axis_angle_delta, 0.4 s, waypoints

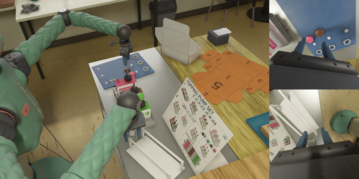R 640 -299 202, 0 0 -100, -99 -17 0, 46. L 701 377 111, 0 0 -100, 40 92 -1, 54. Camera 597 -959 1082, 8 73 -68, 99 -16 -6

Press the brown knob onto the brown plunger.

right position: 0.0 0.0 0.0
left position: -0.1 2.8 -5.7; rotation: 0.23 -0.20 0.95 0.7
